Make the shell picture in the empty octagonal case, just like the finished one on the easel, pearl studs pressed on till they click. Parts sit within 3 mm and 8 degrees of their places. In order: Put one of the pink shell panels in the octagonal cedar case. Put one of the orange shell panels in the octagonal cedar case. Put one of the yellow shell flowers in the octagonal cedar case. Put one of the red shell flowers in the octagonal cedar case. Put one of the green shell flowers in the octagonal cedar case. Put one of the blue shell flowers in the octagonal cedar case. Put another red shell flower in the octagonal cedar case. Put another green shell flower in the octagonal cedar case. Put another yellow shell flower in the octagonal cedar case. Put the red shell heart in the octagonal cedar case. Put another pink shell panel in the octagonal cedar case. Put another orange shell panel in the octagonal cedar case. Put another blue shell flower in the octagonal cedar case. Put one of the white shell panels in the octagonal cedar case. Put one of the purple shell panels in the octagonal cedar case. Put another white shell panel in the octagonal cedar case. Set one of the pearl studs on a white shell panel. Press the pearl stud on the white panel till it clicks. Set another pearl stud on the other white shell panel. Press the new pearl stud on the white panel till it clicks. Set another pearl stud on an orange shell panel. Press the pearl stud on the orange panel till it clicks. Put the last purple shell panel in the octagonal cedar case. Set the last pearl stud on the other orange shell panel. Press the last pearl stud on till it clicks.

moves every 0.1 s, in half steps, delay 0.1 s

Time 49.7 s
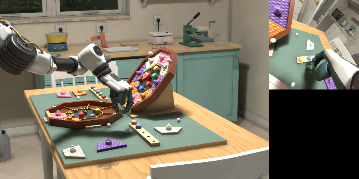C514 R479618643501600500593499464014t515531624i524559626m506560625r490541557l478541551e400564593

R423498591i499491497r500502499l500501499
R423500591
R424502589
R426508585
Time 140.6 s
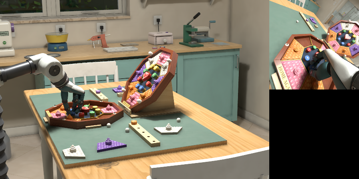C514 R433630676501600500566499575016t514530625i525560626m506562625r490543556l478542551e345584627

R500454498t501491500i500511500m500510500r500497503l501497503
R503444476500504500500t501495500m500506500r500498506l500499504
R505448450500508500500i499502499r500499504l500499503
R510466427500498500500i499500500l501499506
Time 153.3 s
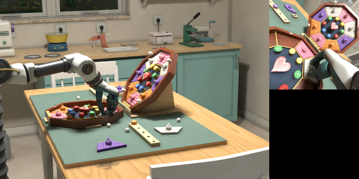C514 R467630673500600500580500561013t516531625i524558626m507560626r490543556l478542550e373580635

R497506504
hold
hold
hold
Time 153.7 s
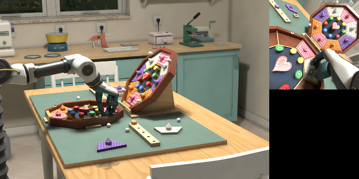C514 R467631674499600500579500562013t515531625i524558626m507560626r490543556l478542550e373580636

hold
hold
R498496500506498503500
R500496498511498508500
R501496494517498512500
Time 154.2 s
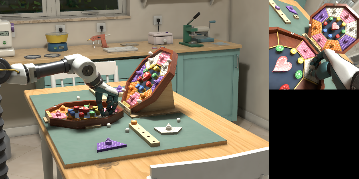C514 R467631674498600503578500562013t515531625i524558626m507560626r490543556l478542550e373580635

R503494494518496513500
R503494494517496512500
R501494494517498510500
R501498496511498508500
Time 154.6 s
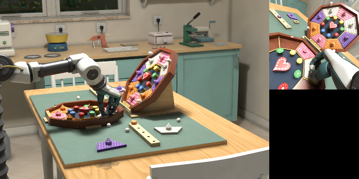C514 R467630673489598515577499564013t515531625i524558626m507560626r490543556l478542550e377577630

R498502498
R498504500
R498496502
R498496500
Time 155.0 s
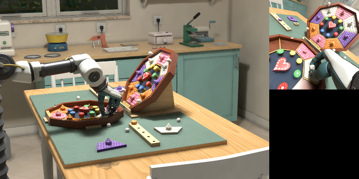C514 R467630673487597518577498564013t515531625i524559626m507560626r490543556l478542550e379576628

hold
hold
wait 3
R498496502
R497496506
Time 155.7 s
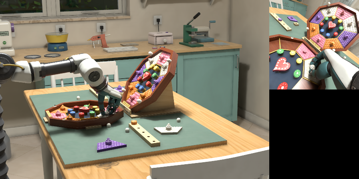C514 R467630673487597518577498564013t516531625i524559626m507560626r490543556l478542550e379576628

R497500506
R497502504t502514496
R498502502
hold
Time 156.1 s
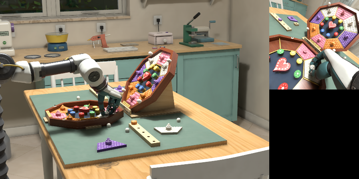C514 R467631673487598518577498564013t515531625i524558626m507560625r490543556l478542550e379576629

R500496502
R498496502
hold
R498498502
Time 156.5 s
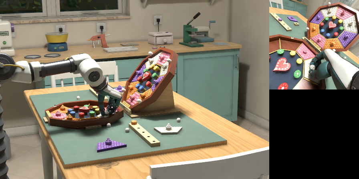C514 R467630673487598518577498564013t516531625i524558626m507560626r490543556l478542550e379576629

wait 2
Rt501512496i499491496
R497496504t500505499i499496499m500499500
Rt500499500i500501500m500501500
R498494502t500497500i499503500m500503500
R498482502t500496500i499505500m500505500
R498470502t500489499i499516499m500513499r500498503l500499503
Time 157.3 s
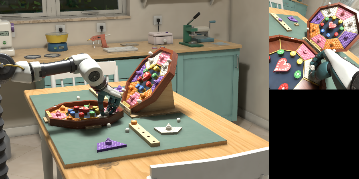C514 R467629674487597518577498564019t515528625i524561626m507563626r490543556l478542550e379576628

R498472502491500493500t500492499i500512499m500509499r500497504
R496480503480500485500t500496499i500508499m500506500r500498506l501498506
R493484507474500482500i500501500l500499503
R496482503476500483500i500499500r500500503
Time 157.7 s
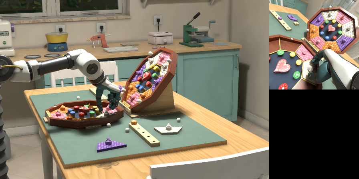C514 R467625674495600507577500564036t515521624i523572625m507572625r490540562l478540556e375578631

R500472488485502490500t500501500m500499500r500500502l501499503
R501464466494506497500r500500502
R503468430498510500500r500500502l501499503
R505480404500512500500r500500502
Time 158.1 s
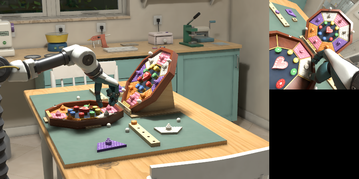C514 R467620667499600500579500561034t515522624i523572625m507571625r490540564l479539558e374578625

R507488390500514500500l500500501
R507492388500516500500r500500501
R507496388500516500500
R507496388500516500500
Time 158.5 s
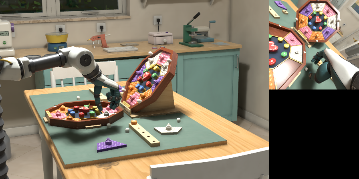C514 R469619643499600501585500553034t515522624i523572625m507571625r490540566l479539559e374568604

R507496388500516500500
R507496390500516500500
R507498390500516500500
R507500390498516500500
